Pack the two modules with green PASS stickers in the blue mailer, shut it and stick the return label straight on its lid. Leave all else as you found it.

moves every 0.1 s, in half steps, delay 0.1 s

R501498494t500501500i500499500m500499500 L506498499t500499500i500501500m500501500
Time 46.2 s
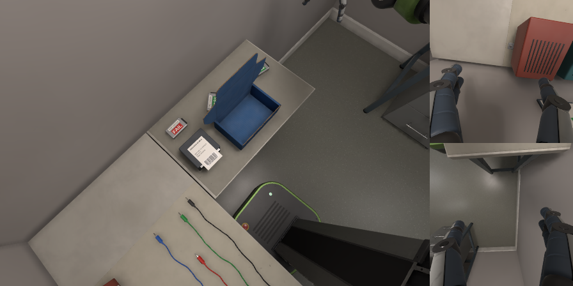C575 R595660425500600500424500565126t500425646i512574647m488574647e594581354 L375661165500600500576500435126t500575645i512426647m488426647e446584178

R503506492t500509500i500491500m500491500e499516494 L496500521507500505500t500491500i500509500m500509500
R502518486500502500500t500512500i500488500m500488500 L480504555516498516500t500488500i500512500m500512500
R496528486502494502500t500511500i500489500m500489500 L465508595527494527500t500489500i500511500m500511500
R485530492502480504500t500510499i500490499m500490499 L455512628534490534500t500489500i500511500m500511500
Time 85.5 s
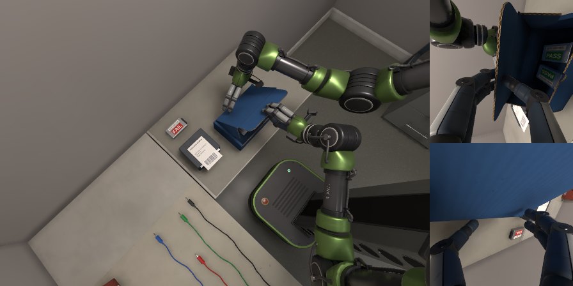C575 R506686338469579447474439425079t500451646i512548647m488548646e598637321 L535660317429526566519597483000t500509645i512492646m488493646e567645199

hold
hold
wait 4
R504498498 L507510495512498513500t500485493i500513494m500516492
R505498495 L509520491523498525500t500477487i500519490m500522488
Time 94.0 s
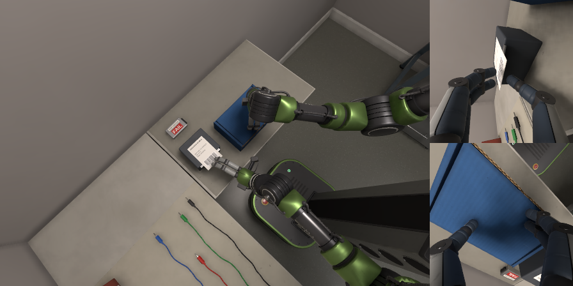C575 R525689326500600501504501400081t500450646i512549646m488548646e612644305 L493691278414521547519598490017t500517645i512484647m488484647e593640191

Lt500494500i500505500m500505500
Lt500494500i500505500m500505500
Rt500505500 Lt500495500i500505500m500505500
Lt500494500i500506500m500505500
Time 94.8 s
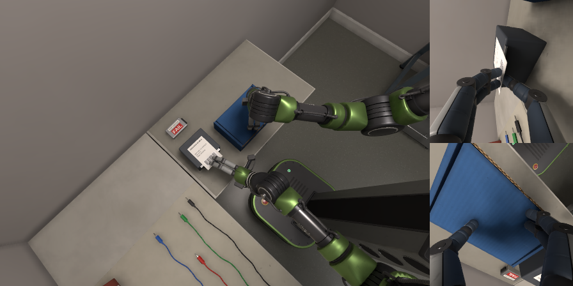C575 R525689326500600501504501400080t500451645i512549646m488548646e612644305 L491691279414521547519598490000t500508645i512493647m488492647e592641193

R504474503496496500500t500513500i500488500m500488500 L507474493503500508500i500506497m500506497
R508454513493490505500i500488500m500488500 L514452486505500511500
R513448537489476509500t500512500i500488500m500488500 L525430477506500513500
R519456556484462516500t500512500i500488500m500488500 L539420475508500513500
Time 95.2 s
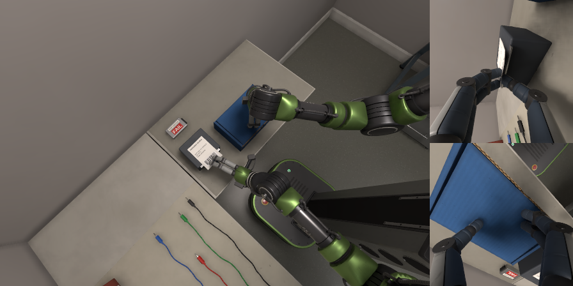C575 R526686327499600500506500400061t500461645i512539647m488539646e612644305 L491688279413518547516598492000t500506645i512493646m488493646e593640192

R523466572480452519500t500512500i500488500m500488500 L555420489506500513500
R522470580479448523500t500512500i500488500m500488500 L566430516505500511500
R520474582479448523500t500512500i500488500m500488500 L573454556505500509500
R519476576478452521500t500510500i500488500m500488500 L575478588
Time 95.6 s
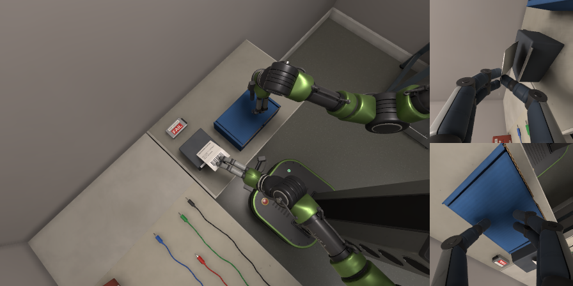C575 R528680336492599488529491405034t500475645i512526647m488526647e619645308 L499676277412511547509599494000t500506644i512493646m488493646e594636182

R516478567482458518500t500503499i500497499m500498499 L578492607503498506500
R512482551488468514500t500501500i500499500m500499500 L579500615502498504500
R510490531493480509500t500501500i500499500m500499500 L581502619
Rt500505499i500496499m500495499 L583504619502498502500
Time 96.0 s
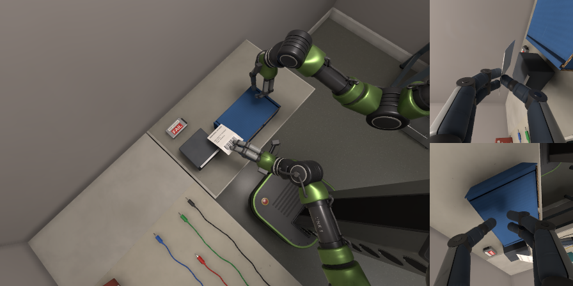C575 R530676347487596475552485416019t500482645i512518646m488518646e622646312 L510673292412507547506600496000t500506644i512493646m488493646e575640183

Rt500508497i500493498m500493498 L583504619
Rt500501500i500497500m500498500 L581504615500500502500
R502498500t500500501 L571504602500500502500
Rt500496502i500502501m500502501 L557502584
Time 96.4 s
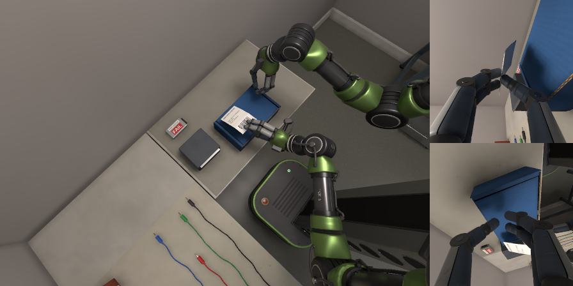C575 R531676349486595473556485418008t500488644i512513645m488513645e622646312 L523674311411506546505600497000t500506644i512493646m488493646e567646200

Rt500498501i500500501m500500501 L537502552
L519500526
hold
hold
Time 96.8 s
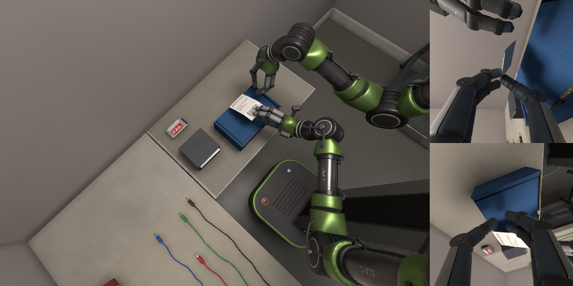C575 R531676349486595473556485418012t500485645i512514647m488514647e622646312 L530675322411505546504600497000t500506644i512493646m488493646e567647212

hold
hold
hold
hold
L500500496
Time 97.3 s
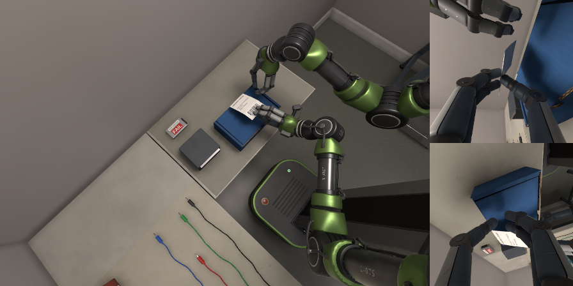C575 R531676349486595473556485418012t500485645i512514647m488514647e622646312 L530675322411506546505600497000t500506644i512493646m488493646e567648212

hold
hold
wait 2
L502514496
L501528494500502500500
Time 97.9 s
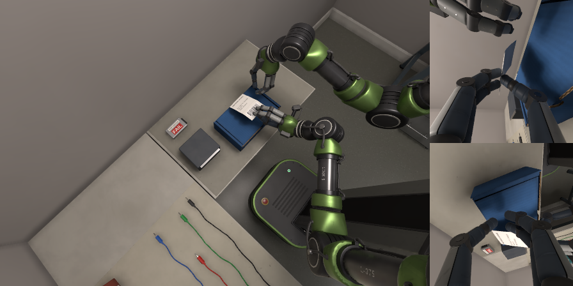C575 R531676349486595473556485418012t500485645i512514647m488514647e622646312 L530675322411506546505600497000t500506644i512493646m488493646e567647212

L503538492498504496500
R497500494498500502500 L505538491493502491500
R483508476489498507500 L507532493484502482500
R466520454480498515500 L507526493475500473500
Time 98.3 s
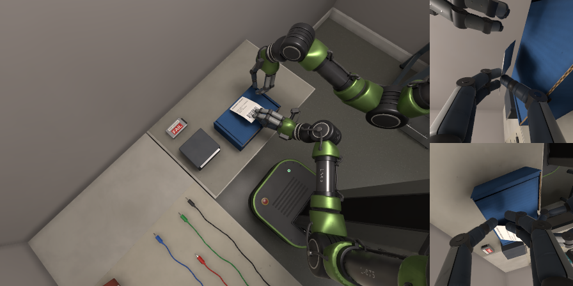C575 R531676349486595473556485418012t500485645i512514647m488514647e622646312 L530680321412508547506600496000t500506644i512493646m488493646e567647211

R449528432470496520500 L507520495470500469500
R442534422464496522500 L505516495470500467500
R447536430468498520500 L506516497472500469500
R459538445474498517500 L506514499475500473500
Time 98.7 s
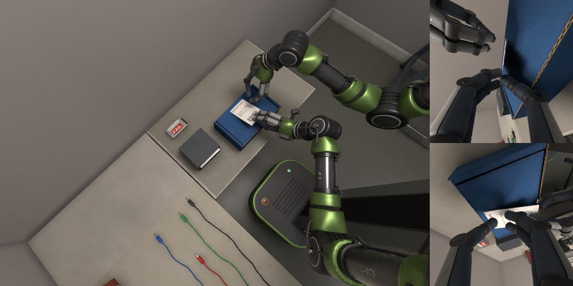C575 R524680340478589460559479422012t500485645i512514647m488514647e622646312 L531684320415527544521596482000t500506644i512493646m488493646e567648213

R476542465 L504512502481500480500
R488542481 L502508502486500486500
R497532490 L500504502
Lt500496499i500505498m500505498
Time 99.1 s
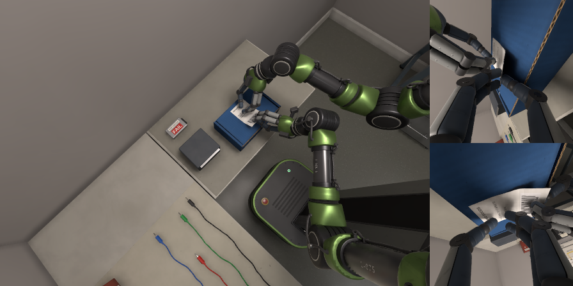C575 R518686333473582450561475425012t500485645i512514647m488514647e622646311 L532687320419543540533590471000t500506644i512493646m488493646e568648217

L502498500t500499499i500502499m500502499
L502496500t500501500i500499500m500499500
R504508498t500498501 L502492498t500502500i500498500m500498500
Ri500500499 L502490498t500503500i500496500m500496500
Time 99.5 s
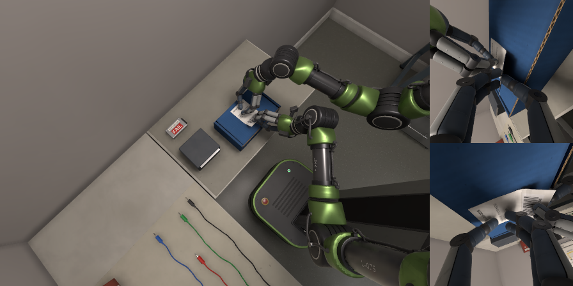C575 R518687332472582450561475425011t500486645i512514647m488514647e623646311 L531687320420545540535588469000t500507645i512493646m488492646e568648218

L504488498t500504500i500495500m500495500
Rt500497502 L503488496t500508500i500493500m500494500
Rt500496502 L505490495t500508499m500495500
Rt500495502 L505492493t500506499
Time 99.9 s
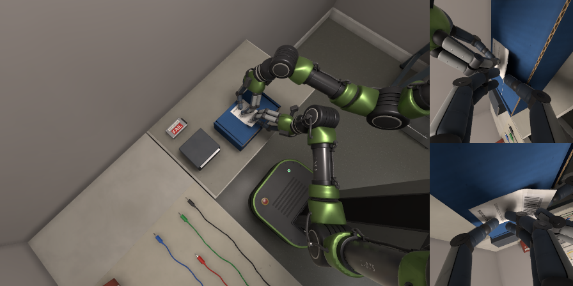C575 R518687333472582450561475425010t500487644i512514646m488514647e623646311 L531686320420545540535589469009t500514646i512488646m488488646e568648217

Ri500500501 L507494493t500503499
Rt500494503
Rt500493503 L509496491t500499499
Lt500497499
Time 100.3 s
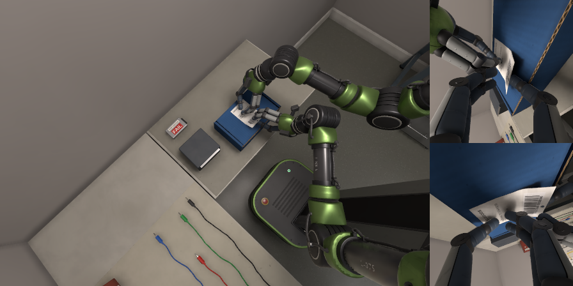C575 R518687333472582450561475425009t500488645i512514647m488514647e623646311 L532685320420545540535589469020t500521646i512485646m488484646e568648217

Rt500492502 L509494491t500496499
Lt500495499
Rt500491503 L507494493t500495499
Rt500491503 L507494493t500494499
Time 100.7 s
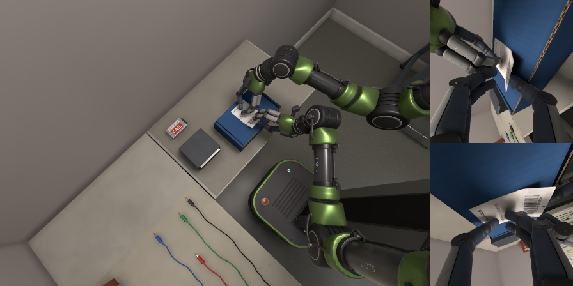C575 R518687332472582450561475425010t500487645i512514647m488514647e623646311 L532684320420545540535589469019t500521646i512485646m488484646e568648217

Rt500490503 L507494493
L507494491t500494498
L509494491
Rt500489503 L509492491
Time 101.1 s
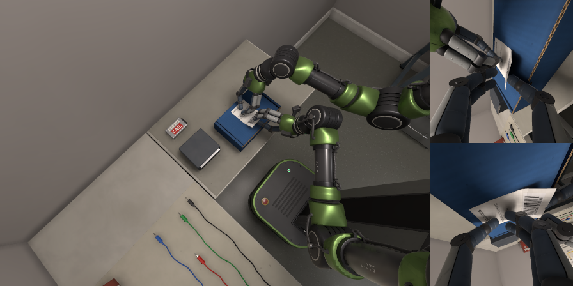C575 R518687332472582450561475425010t500487645i512514647m488514647e623646311 L533684319420545540535589469017t500519646i512485646m488484646e568648216

hold
Rt500488503i500500499 L509492493t500494497
L507494493
Rt500487504
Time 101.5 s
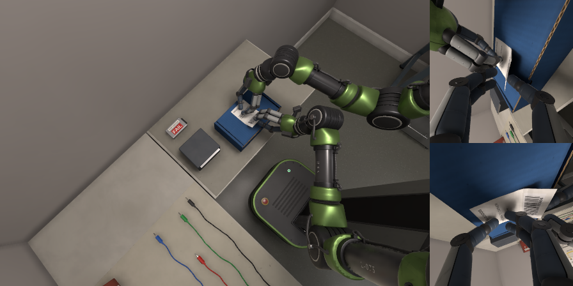C575 R518687332472582450561475425010t500487645i512514647m488514647e623646311 L533684319420545540535589469017t500518646i512485646m488484646e568648216

Lt500499500
Ri500500501 Lt500503501
Lt500504502
hold
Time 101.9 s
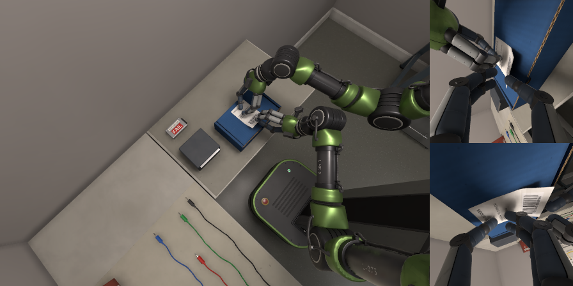C575 R518687332472582450561475425012t500485645i512514646m488514647e623646311 L534683318420545540535589469013t500514644i512485646m488484646e568648216

hold
Rt500488503
hold
L498500500
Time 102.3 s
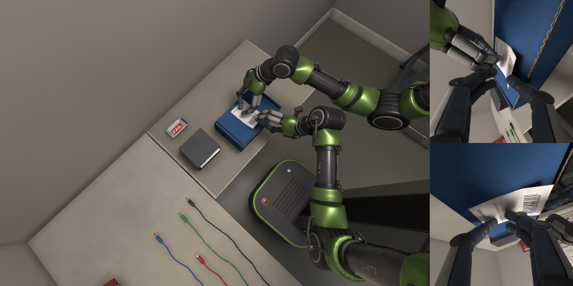C575 R518687332472582450561475425012t500485645i512514647m488514647e623646311 L534683318420545540535589469015t500517646i512485646m488484646e568648216

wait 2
L507492493
L516482484t500505500i500495500m500495500
L532470468t500513500i500487501m500487501
R502506500502500498500 L540462451t500504500i500496501m500496501
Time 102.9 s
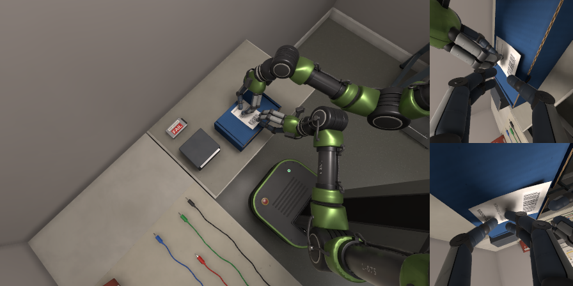C575 R518687332472582450561475425011t500485645i512514647m488514647e623646311 L535681317420545539535589469020t500519646i512483646m488482646e568648215

R502496496511502491500 L524458429t500508500i500491500m500491500
R505482491524504485500 L493458410t500513500i500486500m500486500
R508474485534504478500t500488503 L459462396t500522500i500478500m500478500
R516472480541504475500t500492502 L436466391t500525500i500474500m500475500
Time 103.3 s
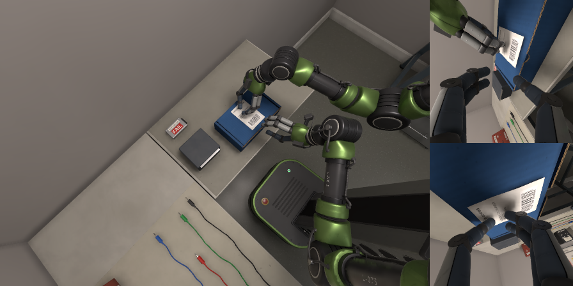C575 R519686332475586456560478423019t500478647i512514647m488514647e622646311 L538675306420545540535589469046t500532646i512469647m488469647e566647206

R521474473543504475500t500505499 L433472399
R529480470545504474500t500510498 L441478414
R532486468545504474500t500510498 L463484444
R531492470545502474500t500506498 L480492470
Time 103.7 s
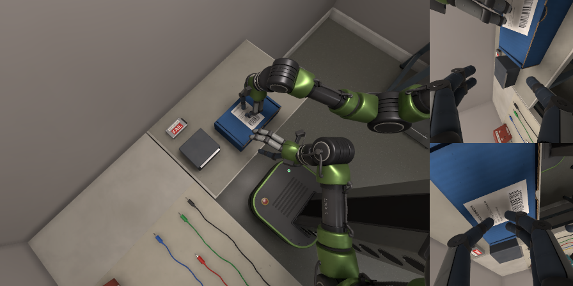C575 R522683328488597478555489418016t500480647i512514647m488514647e621646308 L528671290420546540535588469088t500553646i512448647m488448647e568643190

R525506477538502479500
R518520484526502485500
R513536490515500490500
R507544495
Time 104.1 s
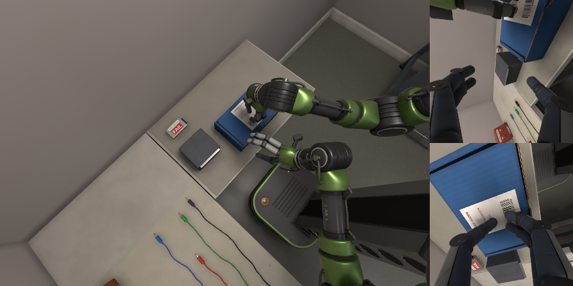C575 R526684325498600498554499416012t500485646i512514647m488514647e621646305 L526670288420545540535589469089t500554646i512447647m488448647e570642186

R506534497
R504520498
hold
R504508498
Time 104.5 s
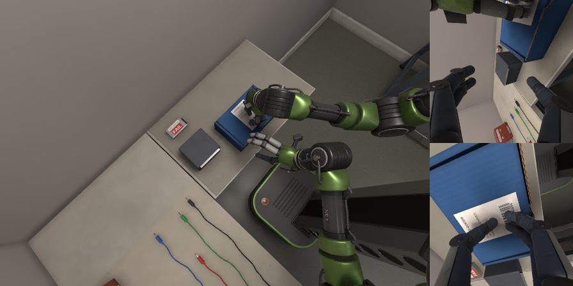C575 R526688325500600500554500416012t500485645i512514647m488514647e621646305 L526670288420545540535589469089t500554646i512447647m488448647e570642186

hold
hold
R508478501498502500500t500490501i500510500m500510500
R515450508498506500500t500479500i500521499m500521499
R536428530500514500500t500470499i500526499m500526499 L502498500
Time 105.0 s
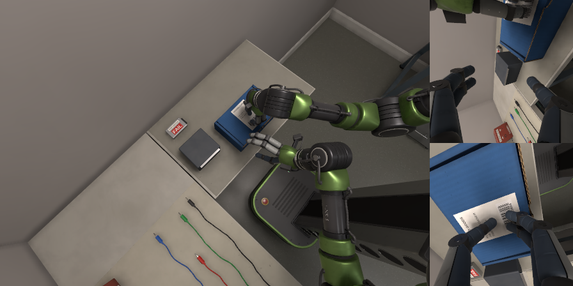C575 R527688325500600500554500416020t500480646i512518647m488518647e621646305 L526670288420545540535589469089t500554646i512447647m488448647e570642186

R558422549500524500500t500473500i500527500m500527500
R576426565500532498500t500478500i500523500m500523500
R583430570500534500500t500488500
R576438565500532500500
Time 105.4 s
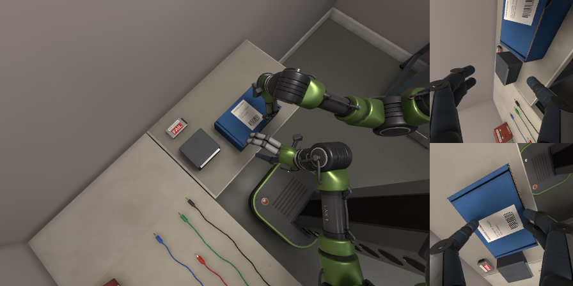C575 R535676333499600500542500409082t500449646i512548647m488548647e624647306 L526670288420545540535589469089t500554646i512447647m488448647e570642186

R565450555500526500500
R543466535500518498500
hold
hold
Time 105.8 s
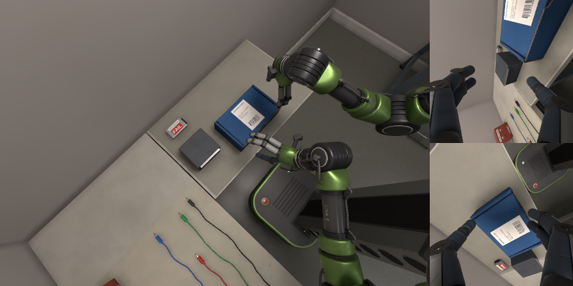C575 R545668341499600499529500404090t500446645i512553647m488553647e627647306 L526670288420545540535589469089t500554646i512447647m488448647e570642186

hold
hold
hold
hold
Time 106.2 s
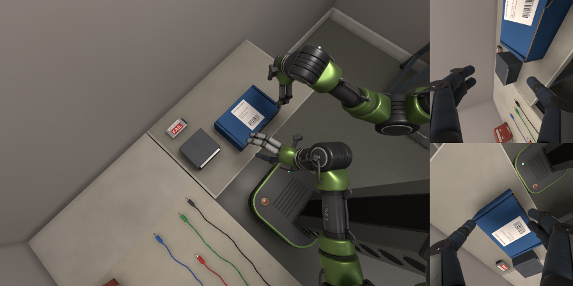C575 R545668341500600500528500404090t500446645i512553647m488553646e627647307 L526670288420545540535589469089t500554646i512447647m488448647e570642186

hold
hold
hold
hold
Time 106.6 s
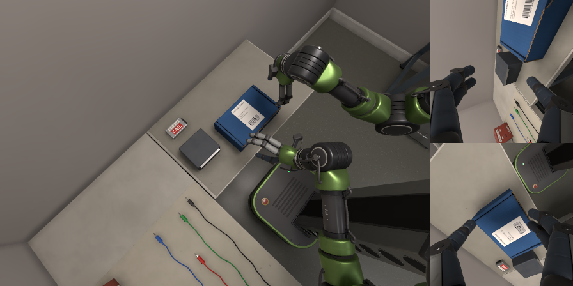C575 R545668341500600500528500404090t500446645i512553647m488553646e627647307 L526670288420545540535589469089t500554646i512447647m488448647e570642186

done
